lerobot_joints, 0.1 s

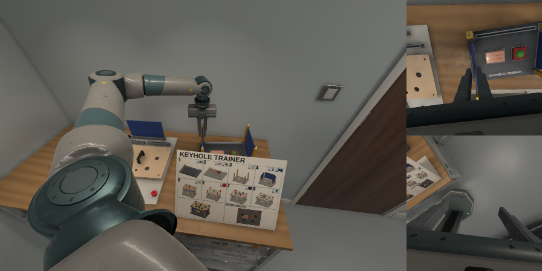R joints 130 47 -99 116 -57 97 -112, 467 -233 502, 0 0 -100, 0 -100 0, 128. L joints 88 74 -97 100 -92 82 73, 535 533 183, 0 1 -100, 74 -68 0, 13. Torso joints 839. Base. Head 47 41. Camera 112 63 722, 51 56 -66, 74 -68 0
{"right_j1.pos": 129.8, "right_j2.pos": 47.4, "right_j3.pos": -98.6, "right_j4.pos": 115.7, "right_j5.pos": -56.9, "right_j6.pos": 97.2, "right_j7.pos": -111.6, "right_grip.pos": 100, "left_j1.pos": 87.9, "left_j2.pos": 74.4, "left_j3.pos": -96.8, "left_j4.pos": 99.6, "left_j5.pos": -92.4, "left_j6.pos": 81.5, "left_j7.pos": 72.9, "left_grip.pos": 10, "t1.pos": 839.0, "forward.pos": 0.0, "left.pos": 0.0, "turn_left.pos": 0.0, "pan.pos": 47.4, "tilt.pos": 41.0}

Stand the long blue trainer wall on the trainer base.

{"right_j1.pos": 129.8, "right_j2.pos": 47.4, "right_j3.pos": -98.6, "right_j4.pos": 115.7, "right_j5.pos": -56.9, "right_j6.pos": 97.2, "right_j7.pos": -111.6, "right_grip.pos": 100, "left_j1.pos": 89.4, "left_j2.pos": 78.6, "left_j3.pos": -95.3, "left_j4.pos": 98.2, "left_j5.pos": -91.2, "left_j6.pos": 84.3, "left_j7.pos": 75.1, "left_grip.pos": 10, "t1.pos": 838.9, "forward.pos": 0.0, "left.pos": 0.0, "turn_left.pos": 0.0, "pan.pos": 47.4, "tilt.pos": 41.0}
